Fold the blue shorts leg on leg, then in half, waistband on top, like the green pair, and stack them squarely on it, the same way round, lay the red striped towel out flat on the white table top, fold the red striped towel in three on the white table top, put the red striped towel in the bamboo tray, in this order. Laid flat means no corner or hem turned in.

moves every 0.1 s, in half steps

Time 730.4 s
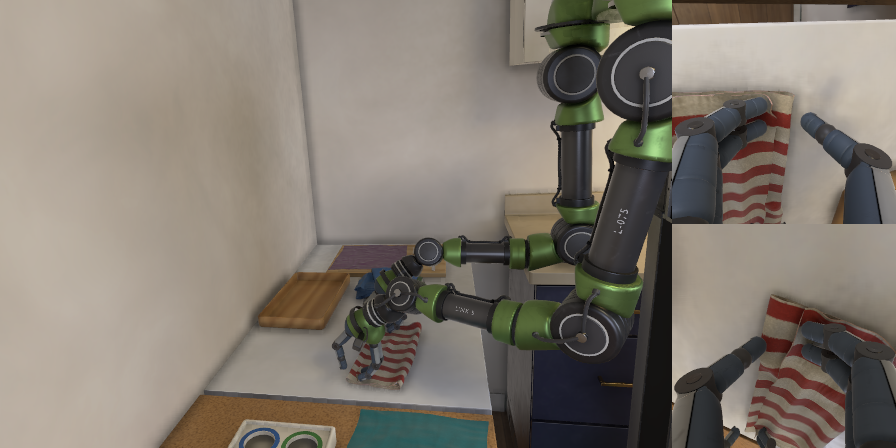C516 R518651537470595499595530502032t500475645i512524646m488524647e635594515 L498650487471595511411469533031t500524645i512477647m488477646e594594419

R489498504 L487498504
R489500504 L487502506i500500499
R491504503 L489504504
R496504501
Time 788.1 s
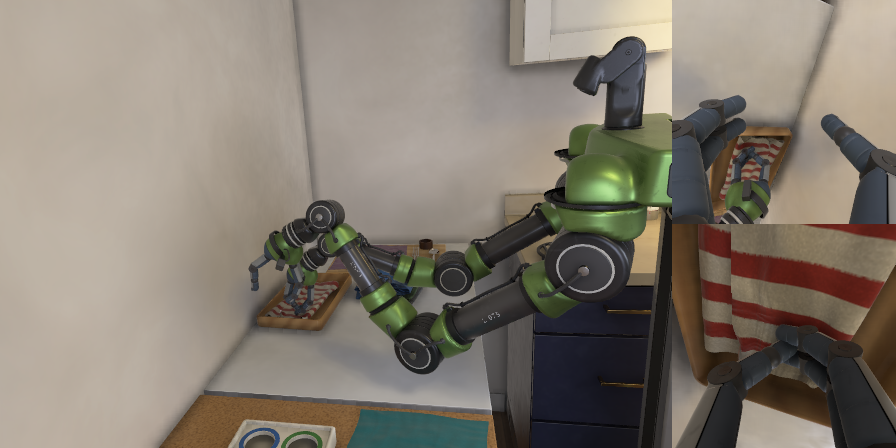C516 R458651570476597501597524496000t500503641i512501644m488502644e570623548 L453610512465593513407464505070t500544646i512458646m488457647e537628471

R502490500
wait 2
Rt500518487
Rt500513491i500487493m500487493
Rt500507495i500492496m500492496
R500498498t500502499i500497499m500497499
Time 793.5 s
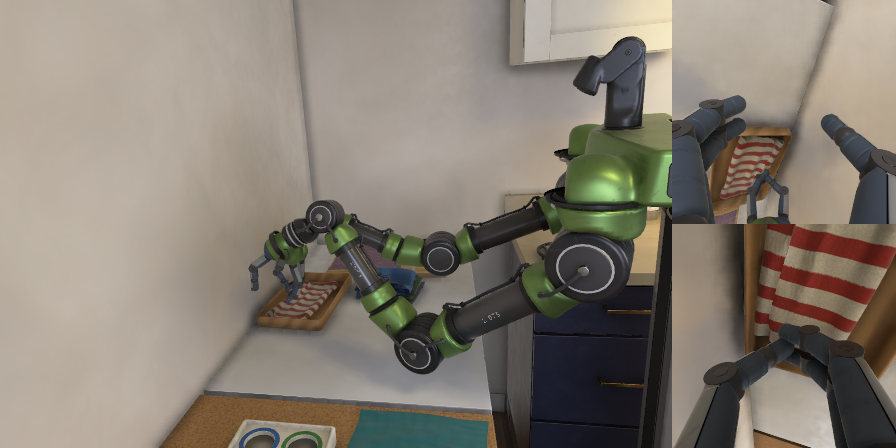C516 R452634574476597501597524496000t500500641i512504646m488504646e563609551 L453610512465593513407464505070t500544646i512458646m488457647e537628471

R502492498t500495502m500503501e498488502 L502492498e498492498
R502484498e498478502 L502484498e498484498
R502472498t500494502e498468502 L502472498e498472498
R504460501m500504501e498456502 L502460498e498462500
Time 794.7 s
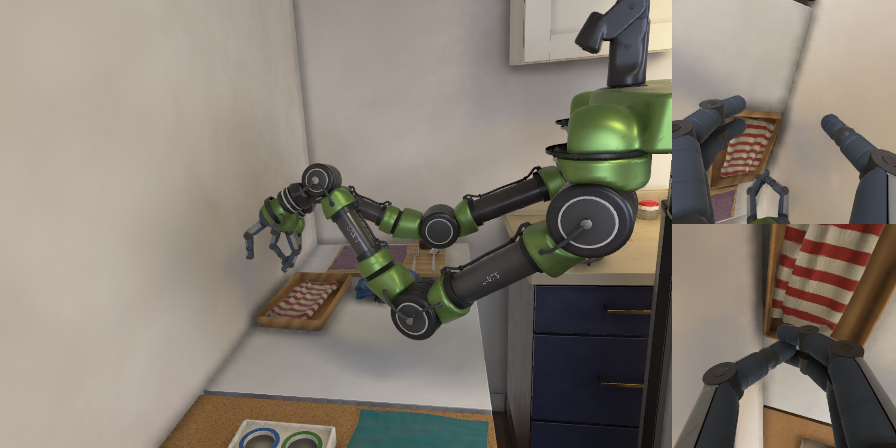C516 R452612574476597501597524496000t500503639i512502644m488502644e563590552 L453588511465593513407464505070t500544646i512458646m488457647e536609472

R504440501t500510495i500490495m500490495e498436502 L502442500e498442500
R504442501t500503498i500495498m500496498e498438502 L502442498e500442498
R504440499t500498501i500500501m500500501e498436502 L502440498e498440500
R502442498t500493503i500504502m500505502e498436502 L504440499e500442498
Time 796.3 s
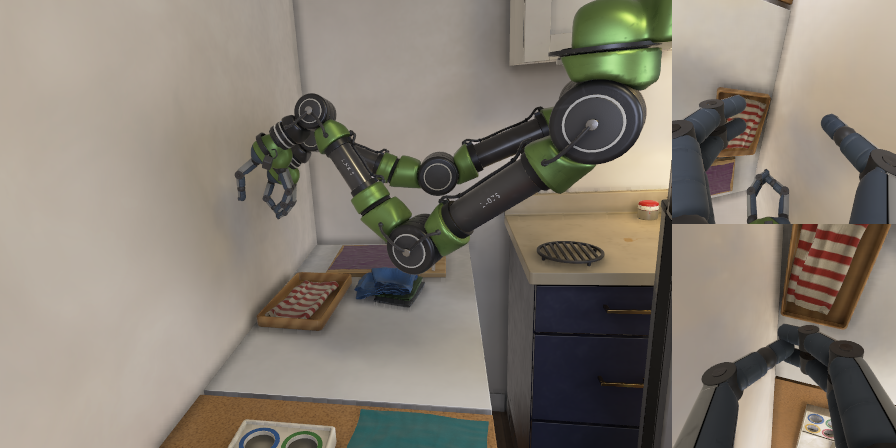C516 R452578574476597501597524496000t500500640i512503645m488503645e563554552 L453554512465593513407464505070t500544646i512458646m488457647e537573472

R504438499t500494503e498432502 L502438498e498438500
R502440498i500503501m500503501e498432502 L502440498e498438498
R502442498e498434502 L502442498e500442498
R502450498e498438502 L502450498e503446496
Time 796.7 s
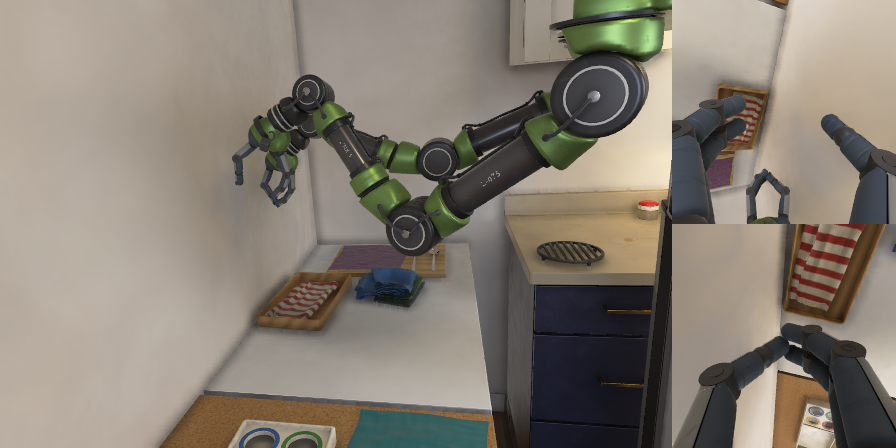C516 R452569574476597501597524496000t500496642i512506647m488506647e563545552 L453545511465593513407464505070t500544646i512458646m488457647e537564472

R504460499t500503498i500497498m500497498e498448502 L504460499e503456496
R504472499t500515491i500487493m500487493 L504472501
Rt500525484i500479488m500479488
Rt500520488i500483491m500483491 L502492500
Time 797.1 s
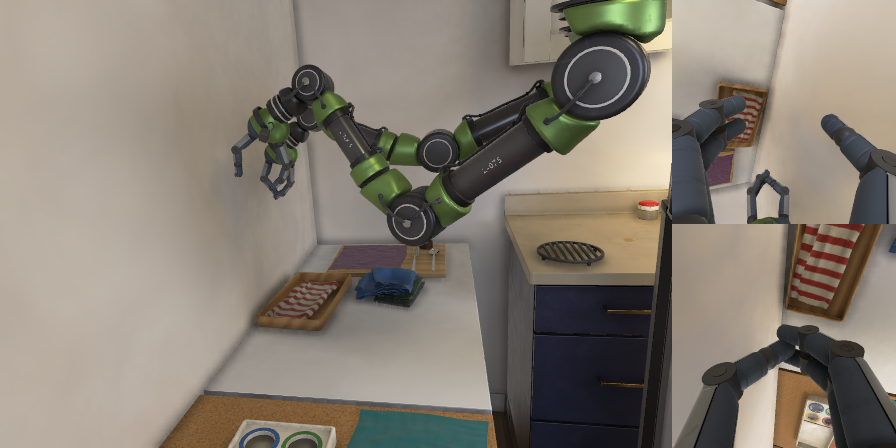C516 R452564574476597501597524496000t500501639i512502644m488503644e563540551 L453540511465593513407464505070t500544646i512458646m488457647e537559471

Rt500511494i500490495m500490495
Rt500504498i500495498m500495498
Rt500498501i500500501m500500501
Rt500493503i500504502m500504502
Rt500494503m500504502
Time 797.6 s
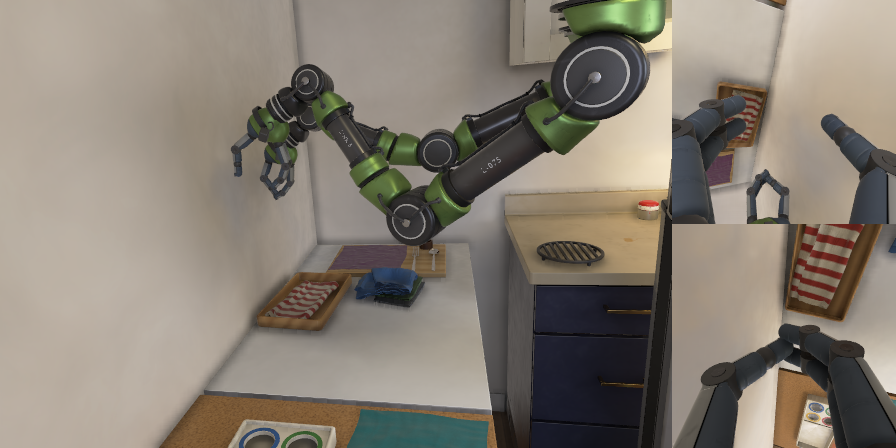C516 R452564574476597501597524496000t500500640i512504646m488504646e563539551 L453540512465593513407464505070t500544646i512458646m488457647e537559471

R506498499t500493503i500505502m500505502 L504498499t500506500i500494500m500494500
R511500496t500480506i500518504m500518504 L507500495t500508500i500492500m500493500
R519502493t500460504i500536503m500536503 L513504492
R530506489t500460502i500539501m500539501 L520510487
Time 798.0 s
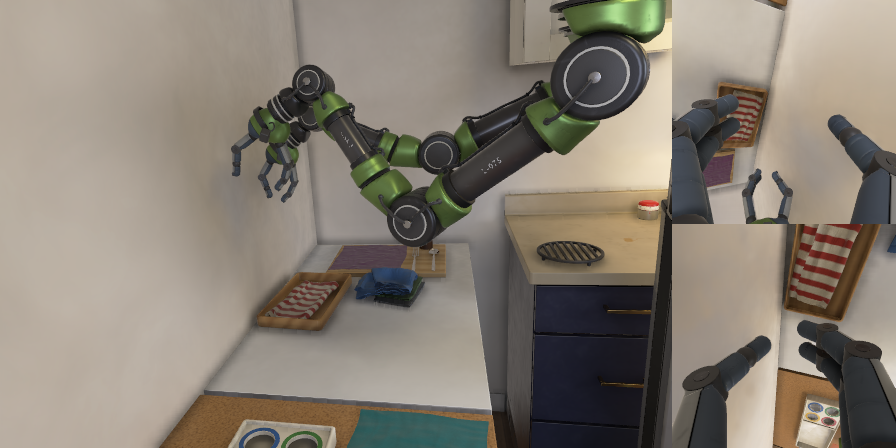C516 R454564574476597501597524496040t500471647i512528650m488529650e564541551 L454540511465593513407464505083t500551646i512451646m488451647e537559471

R541506484502498502500t500467498i500530498m500530498 L527514484
R554508480t500483498i500518497m500517497 L532520479m500499500
R563512476502498502500i500508498 L539524474
R571514473502498502500m500503499 L543528471
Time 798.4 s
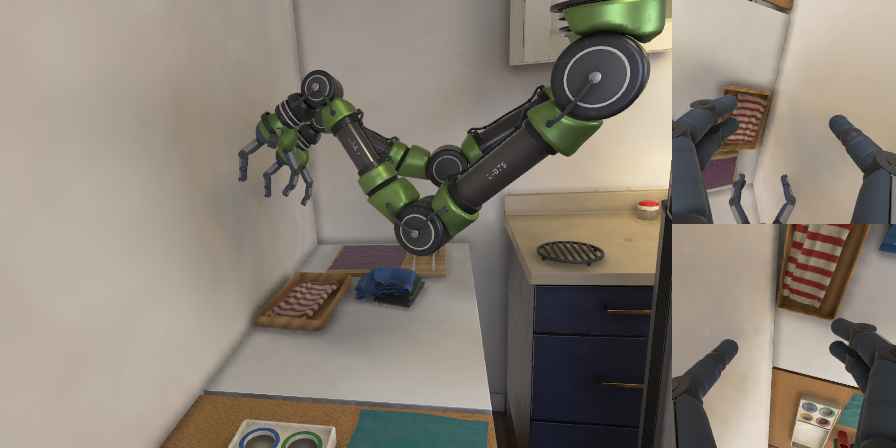C516 R461566571474597502597526497087t500448645i512551648m488551648e569550550 L458544508465593513407464505085t500552646i512450646m488450647e540563469

R576516470502498502500 L546530469
R578516470504498503500i500500499m500500499 L548532467
R580516470t500501500 L548532467
R580518470502498502500i500499499m500499499 L550532466
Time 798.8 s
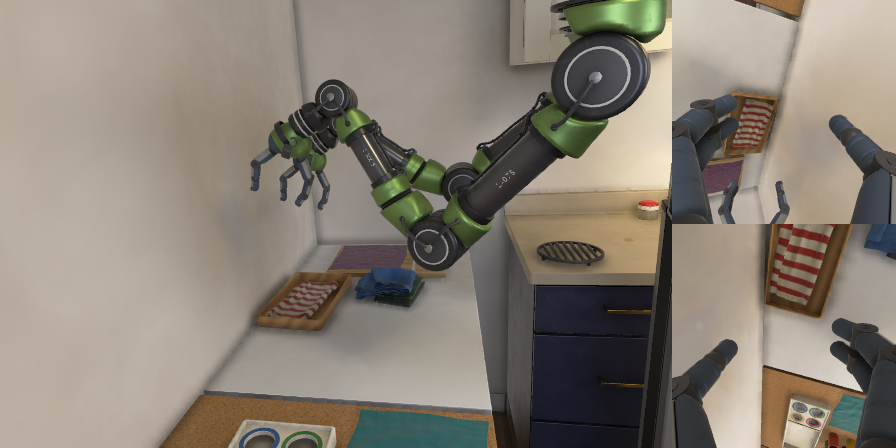C516 R473568566473596503596527498087t500448645i512551647m488551647e577562547 L465549503465593513407464505085t500552646i512450646m488450647e546570465

R580518468502498502500t500501501 L550532468
R580518468502498502500 L550532468
R580516468502498502500 L548532467
R578516468502498502500 L548532467500498500500
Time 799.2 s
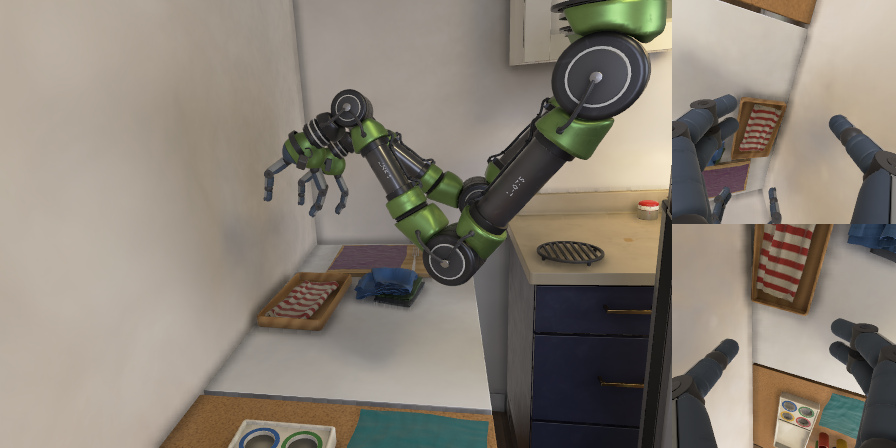C516 R483571562471596504596529499085t500448646i512550646m488550646e586571544 L472553499465593513407464505085t500552646i512450646m488450647e552576461

R578518468502498502500 L548532465
R578518468504498503500 L548532467
R580518470 L548532467
R580516470502498502500 L548532467
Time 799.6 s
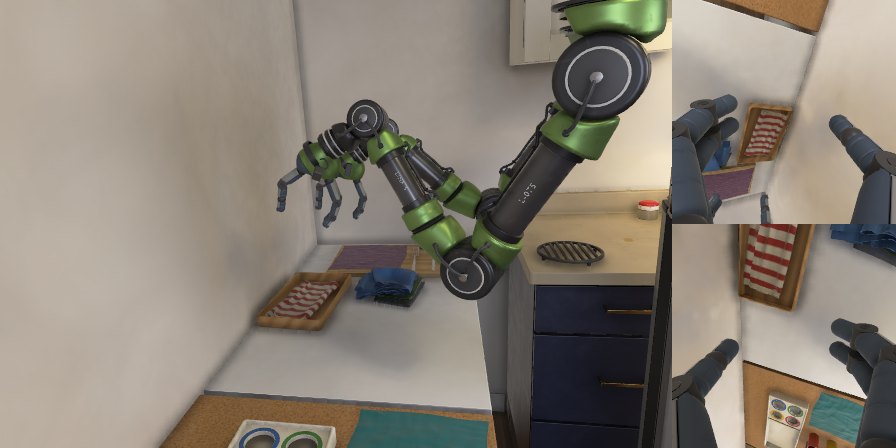C516 R497574557469595505595531501085t500448646i512550646m488550646e596579540 L480559493465593513407464504085t500552646i512450646m488450647e559582457

R580516470502498502500 L550532466
R580516470502498502500 L550532466
R578518470502498502500 L548532467
R576516470502498502500 L546530469
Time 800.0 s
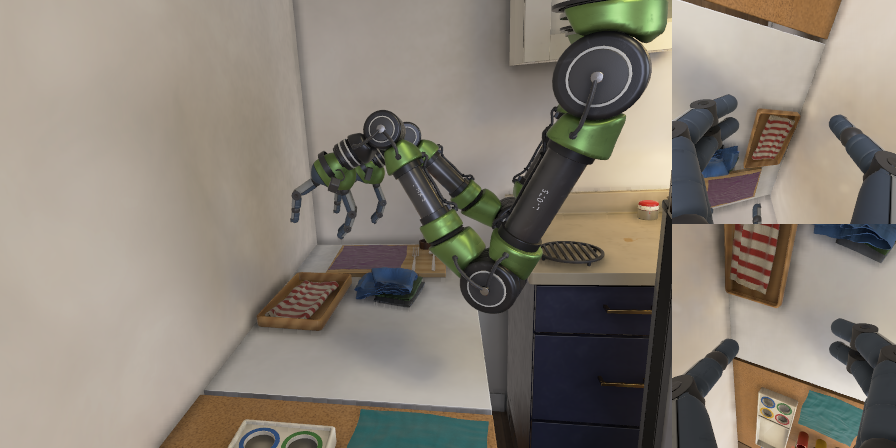C516 R507576553468595506595532502085t500448646i512550646m488550646e606585537 L486564488465593513407464504085t500552646i512450646m488450647e567587451

R569516473502498502500 L543528471
R563512476502498502500 L539526474
R552510480 L532522479500498498500
R541508484 L525516482
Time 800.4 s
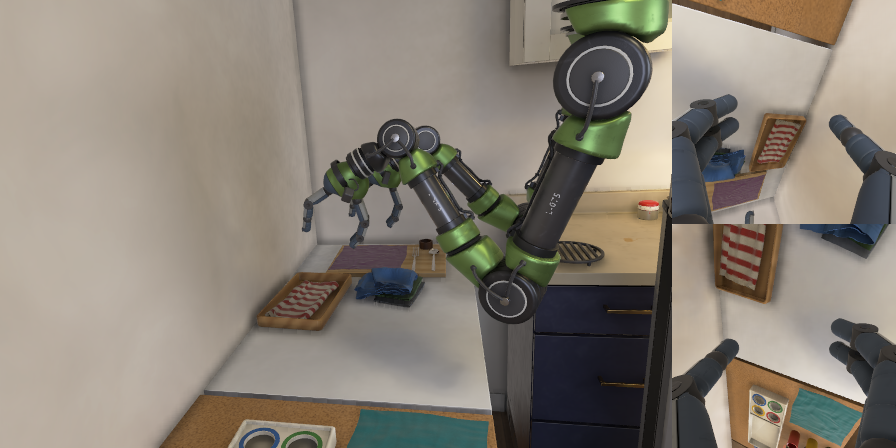C516 R518579549466594506594533503085t500448646i512550646m488550646e616590535 L493568484465593513407464504085t500552646i512450646m488450647e574590447

R531506487 L518512487
R519504493 L513506492500500500500
R511502496502500500500
L504500499
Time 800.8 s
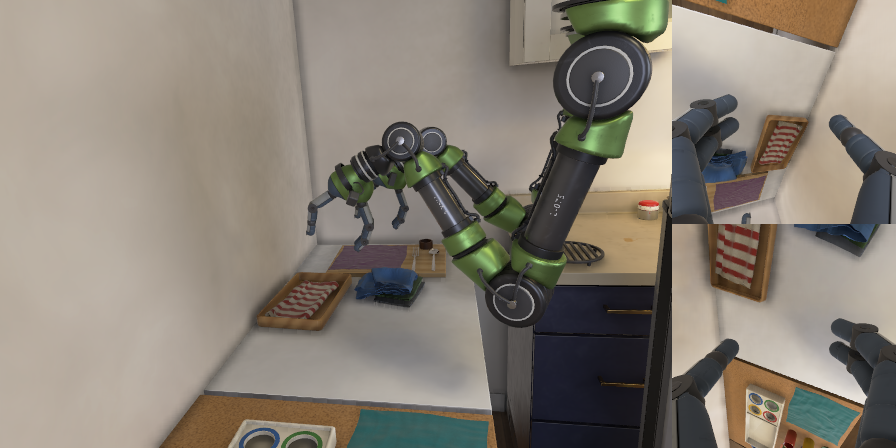C516 R521580548466594506594533503085t500448646i512550646m488550646e619591534 L494569483465593513407464504085t500552646i512450646m488450647e576591445

hold
hold
hold
hold
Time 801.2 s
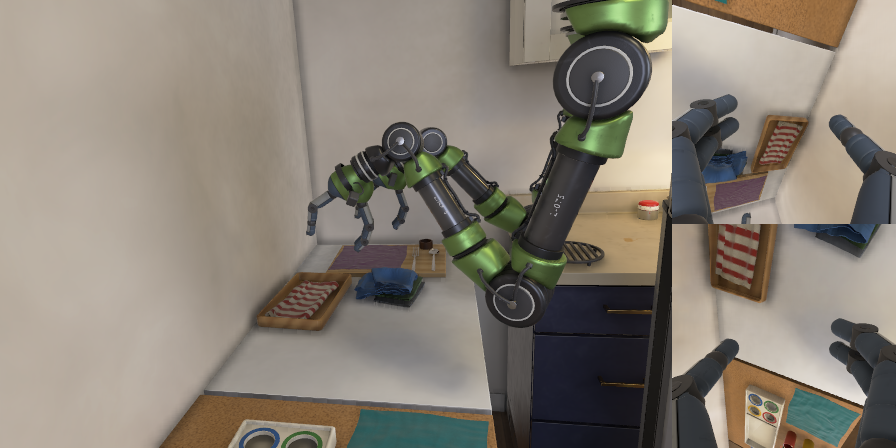C516 R521580548466594507594533503085t500448646i512550646m488550646e620591534 L494569483465593513407464504085t500552646i512450646m488450647e576591445

hold
hold
hold
hold
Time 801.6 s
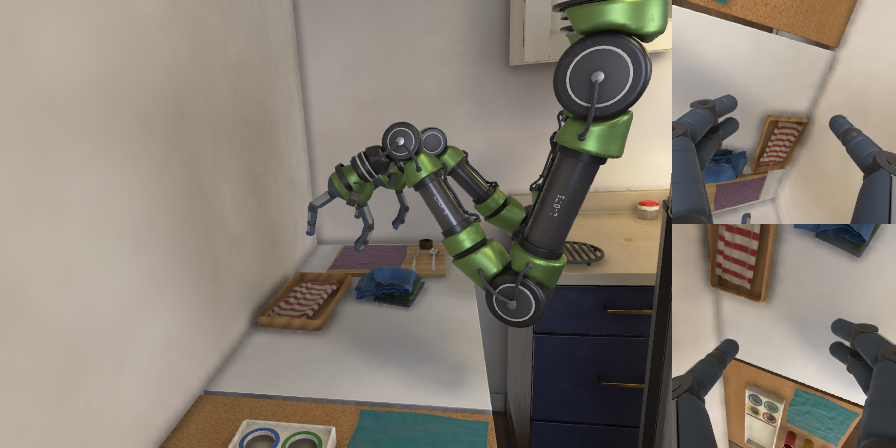C516 R521580548466594507594533503085t500448646i512550646m488550646e620591534 L494570483465593513407464504085t500552646i512450646m488450647e576591445

done
